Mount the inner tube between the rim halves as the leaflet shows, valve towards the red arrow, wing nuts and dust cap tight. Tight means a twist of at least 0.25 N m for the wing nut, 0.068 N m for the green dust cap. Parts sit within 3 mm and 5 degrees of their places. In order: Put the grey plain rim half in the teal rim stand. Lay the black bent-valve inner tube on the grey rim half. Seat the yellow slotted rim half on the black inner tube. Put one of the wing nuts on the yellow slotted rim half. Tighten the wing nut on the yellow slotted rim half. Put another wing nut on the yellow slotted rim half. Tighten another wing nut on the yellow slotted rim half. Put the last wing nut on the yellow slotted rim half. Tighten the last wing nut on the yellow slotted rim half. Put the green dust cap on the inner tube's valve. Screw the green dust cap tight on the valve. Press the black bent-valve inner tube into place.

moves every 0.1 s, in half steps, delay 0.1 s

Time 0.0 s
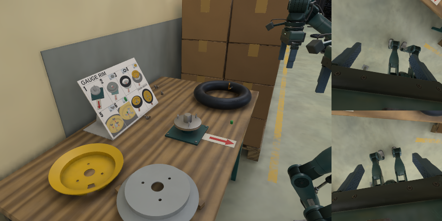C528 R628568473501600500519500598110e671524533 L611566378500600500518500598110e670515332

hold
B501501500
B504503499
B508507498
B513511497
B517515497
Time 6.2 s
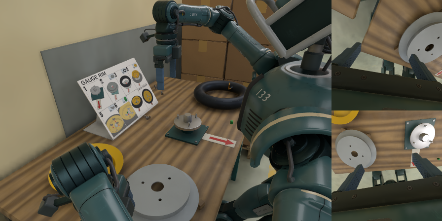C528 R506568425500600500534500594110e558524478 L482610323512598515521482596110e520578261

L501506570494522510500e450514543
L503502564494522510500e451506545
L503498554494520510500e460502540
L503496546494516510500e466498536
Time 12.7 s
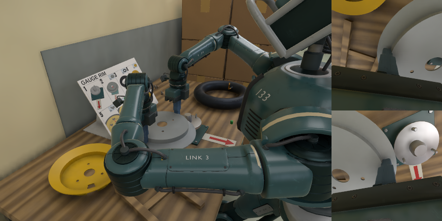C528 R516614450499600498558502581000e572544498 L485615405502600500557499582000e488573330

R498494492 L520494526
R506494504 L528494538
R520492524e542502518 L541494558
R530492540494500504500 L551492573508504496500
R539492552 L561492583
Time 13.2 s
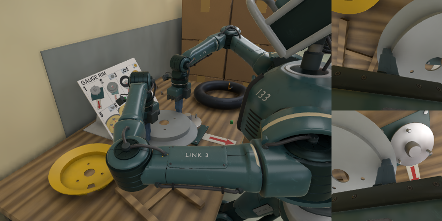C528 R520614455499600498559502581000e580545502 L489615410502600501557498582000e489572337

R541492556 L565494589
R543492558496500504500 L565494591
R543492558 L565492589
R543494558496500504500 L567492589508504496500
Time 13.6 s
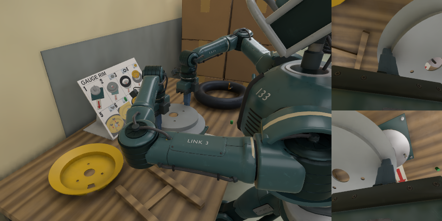C528 R530614469499600498559502580000e598551507 L499614425502600501558498582000e493571352

R543494558 L567494589
R543496556 L565496585
R537500548496500504500 L559500579
R526514532 L547514561
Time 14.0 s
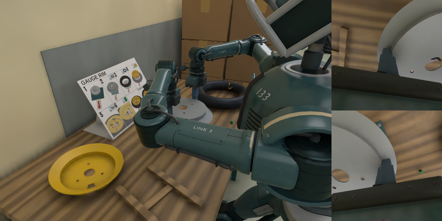C528 R540613482499600498560503580000e611558508 L508614438502600501558498581000e498570363

R510530514 L534530540
R500544498 L524544526
R494548490 L518548518
R494542486 L516540514
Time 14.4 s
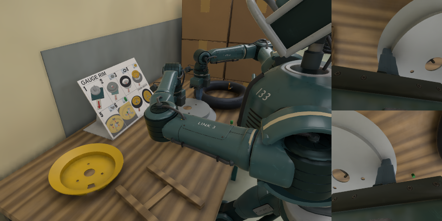C528 R544620488499600498560502580000e617562507 L513620445502600501558498581000e503572369

R492528486 L516526514
R492514486 L516512514
hold
hold
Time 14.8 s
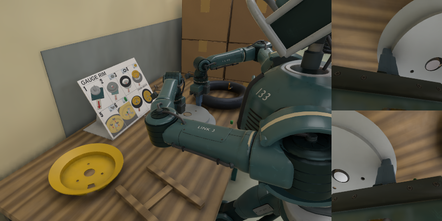C528 R544627488499600498560502580000e617563507 L513628445502600501559498581000e503576369

hold
R492496486494498504500 L518496514
R492498486 L518498514
L518498514
R492498486
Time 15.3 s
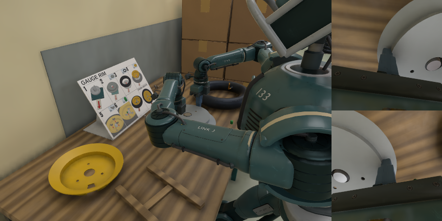C528 R545627488499600498560502580000e617563507 L513628445502600501559498581000e503576369

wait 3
R492498488 L516496514
R492500488 L516498514
R492504488 L516504514
R492508488 L514508516
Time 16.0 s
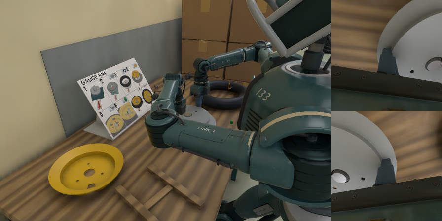C528 R545628488498600498560503580000e617563507 L513629444502600501559498581000e503576369

R490510488496498504500 L514508516
R490510490 L514508516
R490508490 L516508516506500496500
R490508490 L516508518
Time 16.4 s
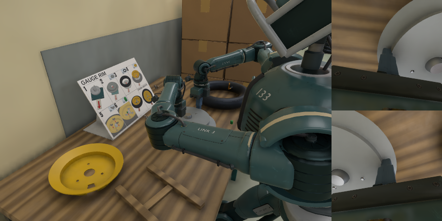C528 R545631488499600498560503580000e617564507 L513632444502600501558498581000e503578369

R490510490496498504500 L514508518
R490510490 L514506518
R490510490 L514508518
R490508490 L516508518
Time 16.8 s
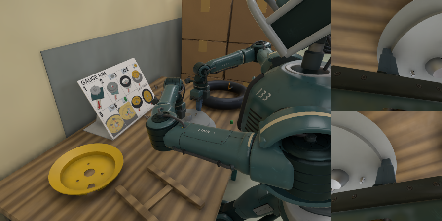C528 R545633488499600498560502580000e616564507 L513634444502600501558498581000e504579369

R490508490 L516508516
R490508490 L516506516
L514502518
hold
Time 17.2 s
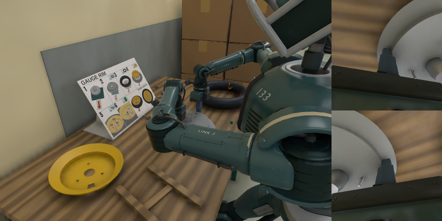C528 R545635488499600498560503580000e616564507 L513635444502600501558498581000e504580369

R490500490
hold
L514500516
R494498496 L510498510e500510498
R500496502 L506496504
R504494508 L502496498
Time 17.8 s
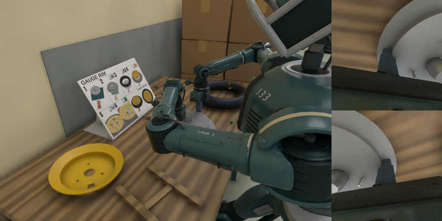C528 R545635488498600497559504580000e617564507 L513635444503600502559497581000e503581368

R508494512 L496494494
R510492514 L492490490
R510482512 L490482488
R506456508 L494456492
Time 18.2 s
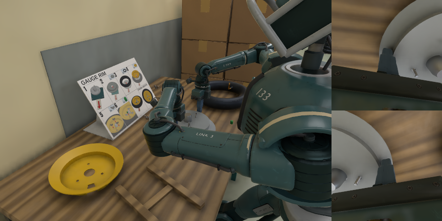C528 R546633491497600496559505580000e620565507 L512634443504600504559495581000e502581366

R502430502 L498428498
R500410500 L500408500
R500406498 L502406498
R500424500 L500424498
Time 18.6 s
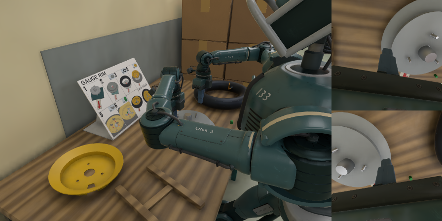C528 R547616491497600496559505581000e622564506 L512616442504600504558495581000e500571365

R500450500 L500450500
R500478500 L500478502
R500492500
L500500500
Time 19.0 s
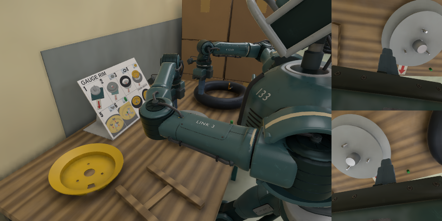C528 R547609491497600496559505581000e621564506 L512610442504600504558495581000e500568366

hold
R500502502500502500510 L500500498
R500504514502506498508 L494500490
R502508530504512496519 L488498478500500502500
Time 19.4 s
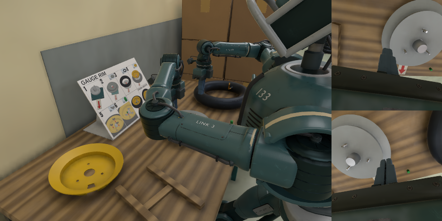C528 R547609492497600496560505580006e621563506 L512610442504600504559495581000e500568366

R503514554506522494500 L477496456
R505520576510530492526 L465492436498500502500
R503522586512536488500 L453492419
R503522590512536488523 L449490409496500502500e463488414
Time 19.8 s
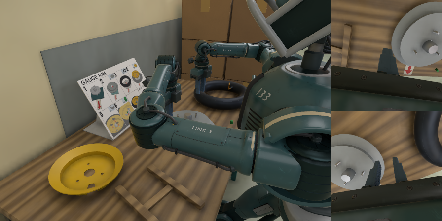C528 R548613507503600502575496566035e620564507 L505608429502600503559496581000e494568354

R503522590510536488500 L447492401496500502500e469482408
R505524592510538486521 L449490401496500502500
R505524592510538484500e462484504 L453492411496500502500
R505524592508538484521e456480504 L457492424
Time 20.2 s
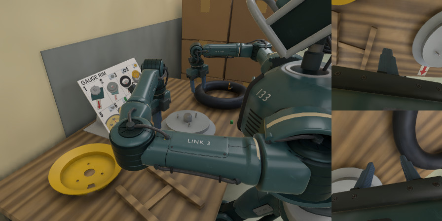C528 R549617523513599506588485546063e616563507 L495607411501600501558498581000e489565339

R503522592508536486500 L471494448
R503524592506536484521 L482496468498500500500e498484470
R503524590504536484500 L492498486
R503522584504534486511
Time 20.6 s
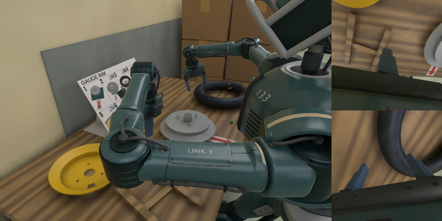C528 R550623545528596504594472517095e600560508 L489605401500600500559500581000e487563327

R501516564504526490500
R500510540502516494500
R500504520502508496500
R500502506
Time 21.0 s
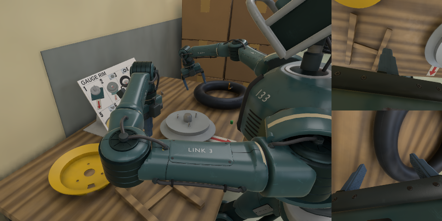C528 R551625554534594501594466504100e588561507 L489605401501600500559500581000e487563327

hold
hold
R506514502
R514528502500502500500
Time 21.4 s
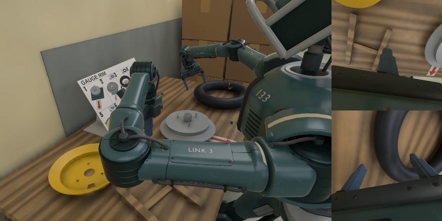C528 R551625555534594502594466503100e588561507 L489605401501600500559500581000e487563327

R518540502
R516544500
R516546500
R516544500
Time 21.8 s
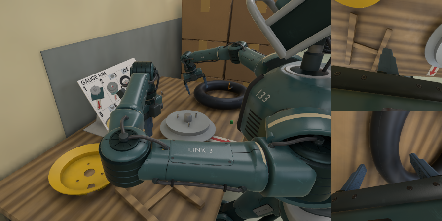C528 R555635555535594501594465502100e591564507 L489605401501600500559500581000e487563327

R514538500
R510528500500500500460
R506516500500500500460
R502506500500500500460
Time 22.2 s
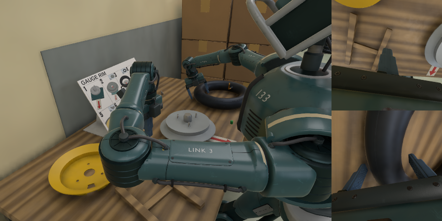C528 R557641555535594501594465502086e591567508 L489605401501600500559500581000e487563327

R500500500500500502460
R500500500500500500460
R500500500500500500460
R500498500500500500490e498494500
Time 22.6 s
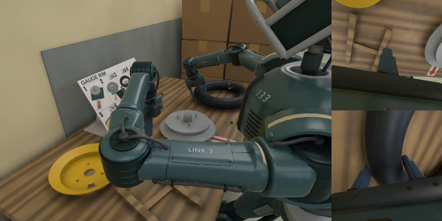C528 R557641555534594501594466502068e592567508 L489605401501600500559500581000e487563327

R500486500500500500490e500490500
R500472500500500500490e504484500
R502450500 L500502498
R500432498500502496500
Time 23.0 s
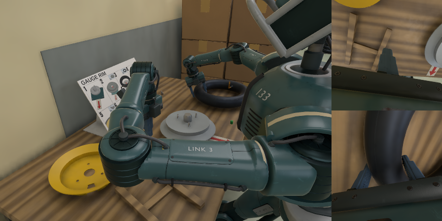C528 R557636555533594501594467503068e593564508 L489606401501600500559500581000e487563327

R492418490500510496500
R482414480500518498500
R470410466500532498500
R461406454500544498500
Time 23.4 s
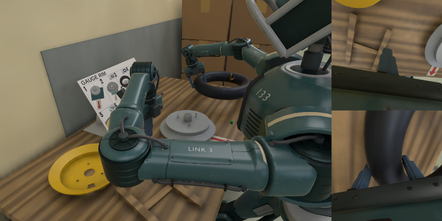C528 R553619551533594496594467489068e594558507 L489606401501600500559500581000e487563327

R453406445500548498500
R451414441500548498500
R445432435498548498500
R439452429498548498500
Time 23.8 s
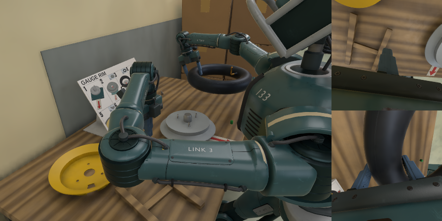C528 R543602539530594484583466456068e588553506 L489606401501600500559500581000e487563327

R431474421498546498500e470484488
R427492415498546500500e474488490
R423506411498548500500
R425516411498548498500
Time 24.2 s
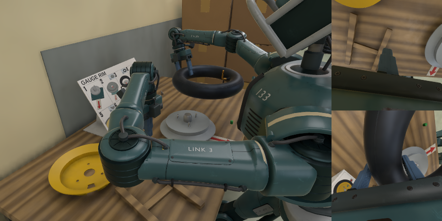C528 R530598525523594476565467432068e584551504 L489606401501600500559500581000e487563327

R431526417498544498500
R437530425496538500500
R453524443496528500500
R468516464496518500500
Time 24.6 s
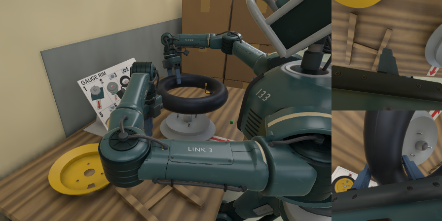C528 R515604508514594470538467414068e578552503 L489606401501600500559500581000e487563327

R484508482496508500500
R496502492
hold
hold
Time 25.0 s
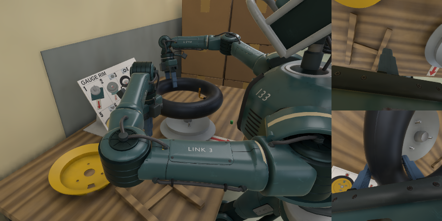C528 R513605505513594469535467413068e577553503 L489606401501600500559500581000e487563327

R504510494496500498500
R508522488
R512538478494500498500
R514548470494498498500
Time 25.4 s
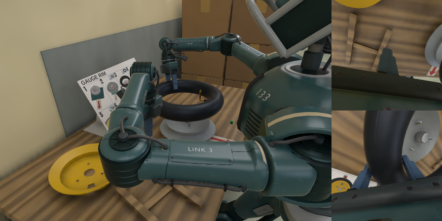C528 R513608504513594469535466413068e578554503 L489606401501600500559500581000e487563327

R514554468494498496500
R512554472e508510502
R510552480494500498500
R506548490
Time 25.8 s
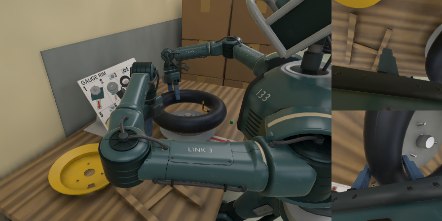C528 R516620498515593467535464413068e581557504 L489606401501600500559500581000e487563327

R504544496
R500536498
R500528498
R500526498
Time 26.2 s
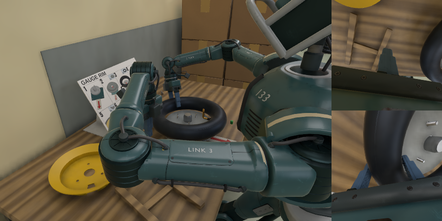C528 R517630497515593466535463414068e580561505 L489606401501600500559500581000e487563327

R500524500
R500520500
R500510498
hold
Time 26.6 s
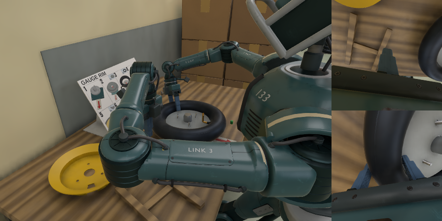C528 R517633497515593466535463414068e579562505 L489606401501600500559500581000e487563327

hold
R500498500
hold
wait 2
R500500500500500500522
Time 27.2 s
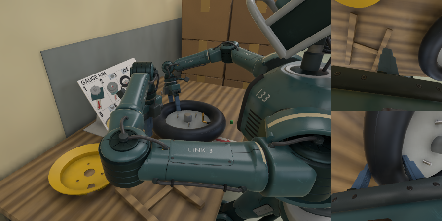C528 R516633497515593466535463414068e579562505 L489606401501600500559500581000e487563327

hold
hold
hold
hold
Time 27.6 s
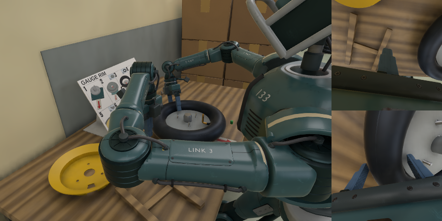C528 R516633497515593467535463414090e579562505 L489606401501600500559500581000e487563327

R500496500
R498488504
R494468510
R492450516
R494430516
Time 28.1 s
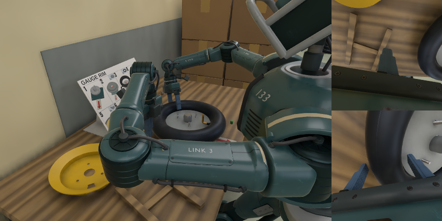C528 R516629499515593466535463414090e579560504 L489606401501600500559500581000e487563327

R496416514
R498420508
R498438502
R500464500
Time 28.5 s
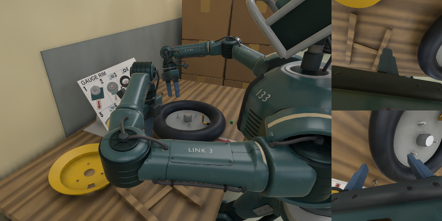C528 R515614501514593466535463414090e579556504 L489606401501600500559500581000e487563327

R500486500
hold
hold
hold
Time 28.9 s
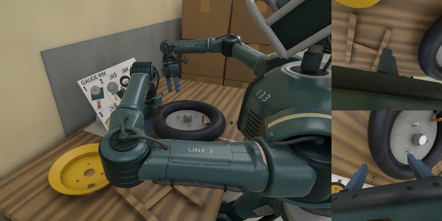C528 R515610501515593466535463414090e579555504 L489606401501600500559500581000e487563327

R500500500
R496500498500498500500 L498500500
R488500488502490498500 L494502498500500502500
R476500474504478498492 L486506496502498504500
R457500452508458496500e434486469 L474510492502496506500
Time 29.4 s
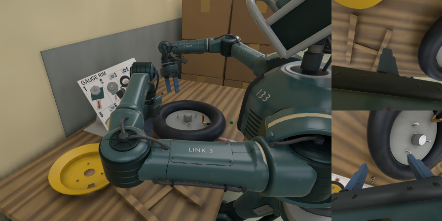C528 R512610498518593469542464416088e575554502 L488606401499600500558500581000e487563326

R439498433512444496485e411482453 L460514488504496506510
R425498417516432496500e397480435 L448520485506494510506
R421500411516426498491 L438524481506492512507
R417500407518422500500 L430526479506490514500
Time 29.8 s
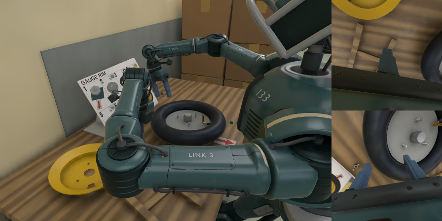C528 R498610483530595490575470441065e555551490 L478610398493600504555501584000e487565321

R417498407518424502491 L426526479508490514508
R417500405518424504500 L426528479508490516500
R419500409516424506492 L426528479508490516506
R419500409514424508500 L428526481506490516500
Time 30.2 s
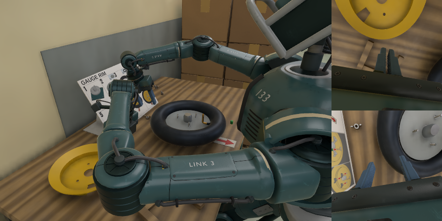C528 R482610466528595515595475480052e542550475 L465615394483598507549502587008e487567317

R417500409514424510491 L426526479506490516500
R419506411512426514500 L426526479506490516500
R421516413512426514491 L426528479506490516503
R423530415510426516500 L428528481506490516500
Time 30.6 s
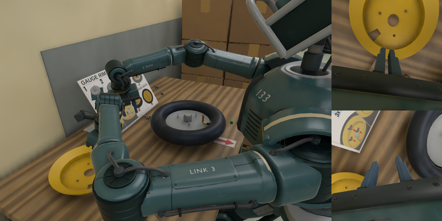C528 R463611445503594535592483537031e530551453 L447621389470595510542503591011e488571312

R423544417508424516492 L428528479506492516500
R427554421504424518500 L430526479504492516500
R429558425502426518493 L436524481504492514503
R435556431500434518500 L448518487504494512500
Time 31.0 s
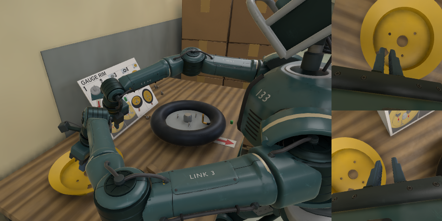C528 R449620430477591534565489575019e528556446 L434626386461591511536504593014e488573312

R445550441498444514500 L460514490502494510500
R462536458498460510500 L474510494502496508500
R476520476498476508500 L486506496
R490508492
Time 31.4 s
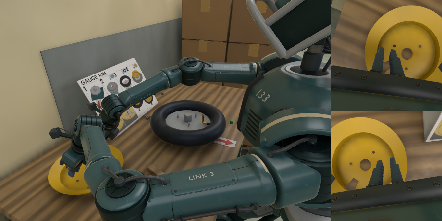C528 R439629419458588521534494594016e526564441 L427629384455589511533505594014e488575312

R498504500498496502497 L498500500
hold
hold
hold
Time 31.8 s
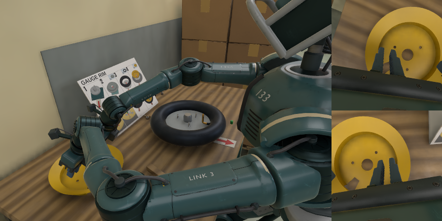C528 R439629419457588520533495594013e526564442 L426629384455588511533505594014e488575312

hold
R496512508 L496512502
R492526514 L492526504498500502500
R492538510 L494540504
R496540504 L498542502
R500542500 L500542498
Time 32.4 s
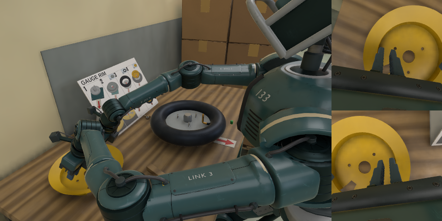C528 R437635421457588520533495594013e526569441 L425635385454588511533506594014e489579314

R502540500 L500540498
R502536502 L500536498
R502528506 L498528494
R504516512 L496516490
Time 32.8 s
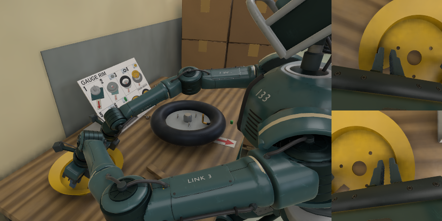C528 R437642421457588520533495594013e526572440 L425642384454588511533506594014e489581314

R504506516 L494506484
R506500516 L492500482
R508500522 L492500476
R506500528502502498503 L490500474
